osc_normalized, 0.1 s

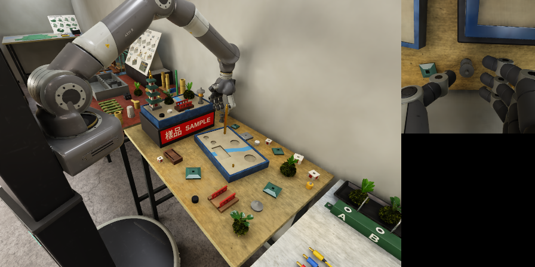R 707 -164 76, 2 4 -100, 36 93 5, 41, tips 0 -33 175, 30 31 178, 0 31 178, -30 31 178. Base. Camera -175 -585 581, 70 44 -56, 54 -84 0

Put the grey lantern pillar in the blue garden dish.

[0.001, 0.001, -0.033, 0.000, 0.000, 0.000, 0.48, 0.000, 0.000, 0.000, 0.000, 0.000, 0.000, 0.000, 0.000, 0.000, 0.000, 0.000, 0.000, 0.000, 0.000, 0.000]
